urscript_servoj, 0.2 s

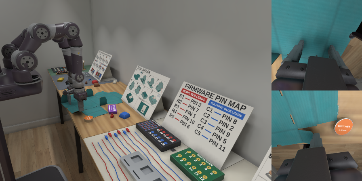R joints -3 34 41 107 5 -2 -3, 335 -179 848, 0 0 -100, 1 -100 0, 0. L joints -23 51 27 94 0 7 -67, 387 48 815, 0 0 -100, -100 0 0, 79. Torso joints 781. Base. Camera -109 -1305 1396, 59 73 -34, 78 -62 1
servoj([-0.0439, 0.5975, 0.7098, 1.8750, 0.0932, -0.0417, -0.0598]) # right
rq_move(255) # right
servoj([-0.4052, 0.8948, 0.4726, 1.6448, 0.0005, 0.1293, -1.1705]) # left
rq_move(41) # left
set_torso([0.781])
set_base([0.000, 0.000, 0.0000])

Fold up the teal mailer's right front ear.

servoj([-0.0438, 0.5911, 0.7031, 1.8821, 0.0352, -0.0361, -0.0045]) # right
servoj([-0.4058, 0.9096, 0.4894, 1.6169, 0.0316, 0.1283, -1.1969]) # left
rq_move(38) # left
set_torso([0.783])
set_base([0.000, 0.000, -0.0003])
